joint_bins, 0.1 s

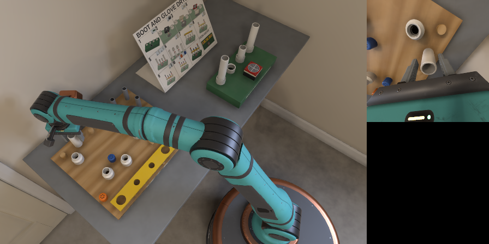R joints -35 29 75 0 76 72, 778 498 63, 0 0 -100, 60 80 0, 51. Base. Camera 156 432 989, 40 -30 -87, -60 -80 0

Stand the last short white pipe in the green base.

128 128 128 128 128 128 58 128 128 128
